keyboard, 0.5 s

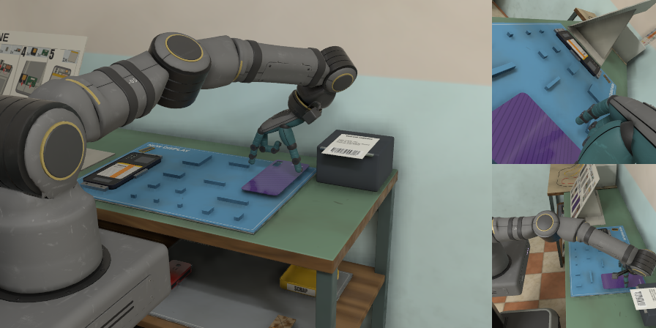R 43 419 1068, -2 100 0, -89 -2 45, 59, tips 12 -10 103, 13 87 104, 5 37 62. Base. Camera 1278, -1 36 93, 100 3 0

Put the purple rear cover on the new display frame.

> d1 f1 s1
